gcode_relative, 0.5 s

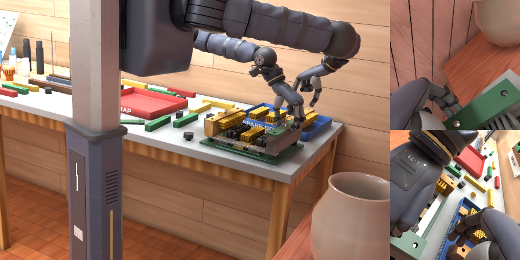R 567 -203 152, 0 0 -100, -21 98 0, 35, tips 16 23 124, 24 73 125, 6 73 125, -10 40 66, -21 39 59. L 439 -228 100, 0 0 -100, -20 98 0, 31, tips 15 -24 124, 23 -70 125, 6 -70 125, -10 -40 65, -21 -39 59. Base. Camera -775 -1063 561, 66 68 -32, 73 -68 6

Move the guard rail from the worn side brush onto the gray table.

T1 G91 G1 X0.0 Y0.0 Z0.0 A0.0 B0.0 C0.0 S38.3
T1 M100 (thumb) -1.0 -2.4 1.0
T1 M100 (index) 0.1 1.5 0.0
T1 M100 (middle) 0.0 1.5 1.1
T1 M100 (ring) -0.1 -0.1 1.0
T2 G91 G1 X-11.9 Y28.3 Z50.7 A0.1 B0.1 C-2.1 S14.0
T2 M100 (thumb) 0.2 -9.2 -2.0
T2 M100 (index) -0.6 7.1 -1.1
T2 M100 (middle) 0.2 6.3 -0.6
T2 M100 (ring) 0.1 0.1 -3.7
T2 M100 (little) 1.1 -1.0 -2.6
